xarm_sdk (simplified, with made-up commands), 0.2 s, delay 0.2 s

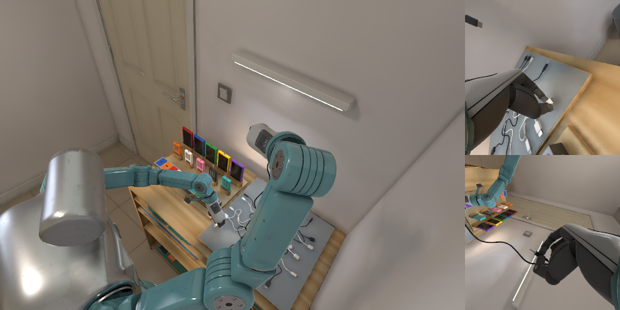R 517 -229 1486, 83 16 -54, -20 98 0, 0, tips 18 36 106, 20 53 108, 7 46 62. L 525 -48 842, 15 0 -99, 1 100 0, 0, tips 17 -35 124, 16 -55 125, 6 -45 63. Base. Camera 161 -456 1843, 49 50 -71, 77 -63 9
right.set_servo_cartesian([516.5, -228.9, 1486.4, -179.5, 57.3, -168.1])
right.set_gripper_position(0)
right.move_thumb(18.0, 36.2, 106.1)
right.move_index(20.5, 53.5, 107.7)
right.move_middle(6.5, 45.7, 62.1)
left.set_servo_cartesian([525.1, -48.2, 841.8, 179.8, 8.9, 179.3])
left.set_gripper_position(1)
left.move_thumb(17.5, -35.0, 124.4)
left.move_index(16.3, -55.2, 125.1)
left.move_middle(6.4, -44.9, 62.5)
base.move(0.0, 0.0, 0.0)

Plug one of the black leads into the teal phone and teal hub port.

right.set_servo_cartesian([516.4, -228.9, 1486.5, -179.5, 57.3, -168.1])
right.set_gripper_position(4)
right.move_thumb(18.2, 46.1, 101.0)
right.move_index(20.9, 42.4, 99.5)
right.move_middle(6.6, 45.7, 62.2)
left.set_servo_cartesian([526.8, -50.8, 830.7, 180.2, 7.2, 179.7])
left.set_gripper_position(2)
left.move_thumb(21.7, -66.7, 109.7)
left.move_index(22.2, -26.1, 109.1)
left.move_middle(6.3, -44.9, 62.4)
base.move(0.0, 0.1, 0.0)
